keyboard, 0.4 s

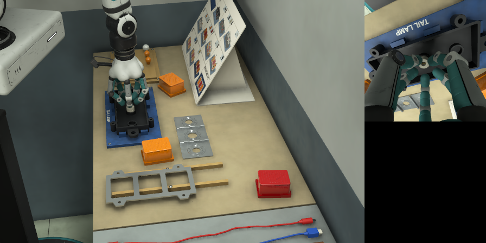R -186 841 1351, 0 100 0, 91 0 41, 28, tips 0 -22 146, 20 -6 145, 13 18 145, -13 17 146, -20 -7 146. Base. Camera 901, -2 57 82, 100 3 0

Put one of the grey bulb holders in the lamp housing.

> a16 r21 w73 z3 thumb 0 -1 1 index 3 -1 2 middle 1 2 2 ring -2 3 2 little -3 -1 1
